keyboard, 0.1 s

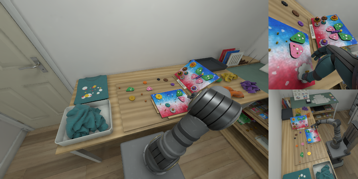R 437 555 410, 0 100 0, 44 0 90, 54, tips 12 5 104, 18 72 105, 3 72 106. Base. Camera 622, 0 72 69, 100 0 0

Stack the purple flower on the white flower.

> a5 r1 w21 e4 x1
